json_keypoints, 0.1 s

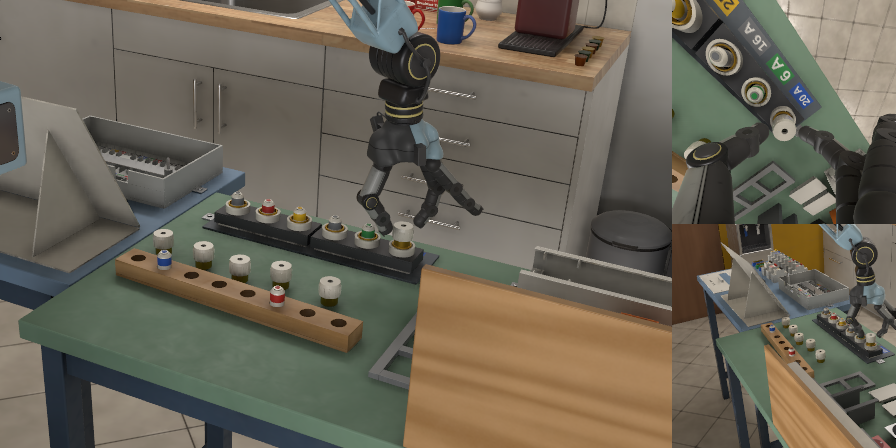R 880 -188 91, 7 -5 -100, 80 -59 9, 39, tips 0 -33 176, 30 122 160, 0 30 178, -30 119 162. Camera -410 -792 742, 79 45 -43, 51 -86 5
{"arm": {"points": [871.6, -182.2, 211.0, 856.3, -170.7, 88.9, 903.7, -206.0, 94.0], "thumb": [0.0, -32.5, 175.7], "index": [30.3, 121.8, 159.6], "middle": [0.0, 30.1, 177.7], "ring": [-30.3, 118.9, 162.1]}}

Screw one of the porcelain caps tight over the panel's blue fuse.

{"arm": {"points": [869.7, -187.6, 210.8, 851.0, -183.0, 88.7, 908.6, -197.0, 93.8], "thumb": [0.0, -32.7, 175.7], "index": [30.3, 125.6, 155.8], "middle": [0.0, 29.8, 177.6], "ring": [-30.3, 124.5, 156.4]}}
